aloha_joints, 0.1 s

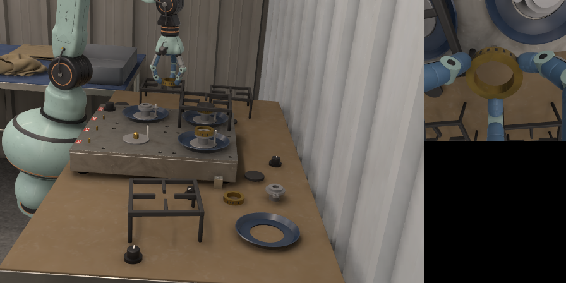R joints 16 -12 115 4 65 -158, 322 -85 197, 3 0 -100, -77 64 -3, 51, tips 0 -35 146, 28 16 146, -28 17 146. Torso joints 181. Base. Camera 460 -1771 659, 1 93 -37, 100 2 7
[0.282, -0.207, 2.006, 0.065, 1.131, -2.755, 0.36, 0.000, -0.035, 0.146, 0.028, 0.016, 0.146, -0.028, 0.017, 0.146, 0.181, 0.000, 0.000, 0.000]

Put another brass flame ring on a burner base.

[0.284, -0.207, 2.005, 0.067, 1.132, -2.758, 0.25, 0.000, -0.023, 0.142, 0.012, 0.007, 0.140, -0.011, 0.008, 0.140, 0.181, -0.014, -0.027, 0.000]
